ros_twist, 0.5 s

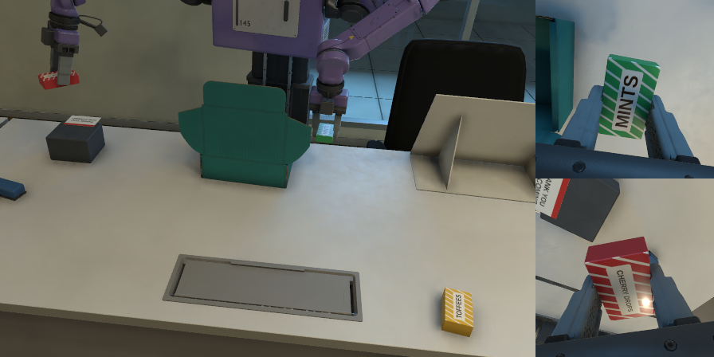R 523 -424 1006, 20 -16 -97, 62 78 0, 49. L 352 239 880, -8 1 -100, -6 100 1, 44. Base. Camera 1515 374 1483, -81 -20 -55, -27 96 4

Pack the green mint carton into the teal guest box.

right_twist: {linear: {x: 0.000, y: 0.000, z: 0.000}, angular: {x: 0.00, y: 0.00, z: 0.00}}
right_gripper: {position: 0.047}
left_twist: {linear: {x: 0.015, y: -0.198, z: -0.032}, angular: {x: -0.01, y: 0.00, z: 0.08}}
left_gripper: {position: 0.042}
cmd_vel: {linear: {x: 0.000, y: 0.000}, angular: {z: 0.000}}
